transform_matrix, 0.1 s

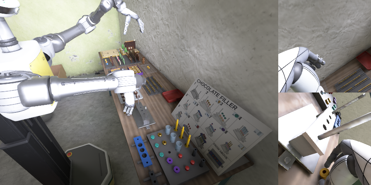R 490 -9 8, -41 3 -91, -8 -100 1, 17, tips 16 27 122, 17 74 123, 7 47 80, -11 43 71. L 656 251 472, 0 0 -100, -100 0 0, 104, tips 9 10 133, 25 -112 135, 6 -113 135, -11 -113 131. Base. Camera 371 -698 697, 24 76 -60, 94 -33 -4
right matrix: 0.907 -0.082 -0.414 0.490 -0.079 -0.997 0.026 -0.009 -0.415 0.009 -0.910 0.008; gripper: 0.017; thumb: 0.016 0.027 0.122; index: 0.017 0.074 0.123; middle: 0.007 0.047 0.080; ring: -0.011 0.043 0.071
left matrix: 0.000 -1.000 -0.003 0.656 -1.000 0.000 -0.001 0.251 0.001 0.003 -1.000 0.472; gripper: 0.104; thumb: 0.009 0.010 0.133; index: 0.025 -0.112 0.135; middle: 0.006 -0.113 0.135; ring: -0.011 -0.113 0.131
base: 0.000 0.000 0.000

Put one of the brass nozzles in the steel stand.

right matrix: 0.907 -0.083 -0.413 0.490 -0.079 -0.997 0.027 -0.009 -0.414 0.008 -0.910 0.008; gripper: 0.010; thumb: 0.017 0.032 0.122; index: 0.018 0.069 0.123; middle: 0.006 0.047 0.079; ring: -0.011 0.044 0.071
left matrix: 0.000 -1.000 -0.003 0.656 -1.000 0.000 0.000 0.251 0.000 0.003 -1.000 0.472
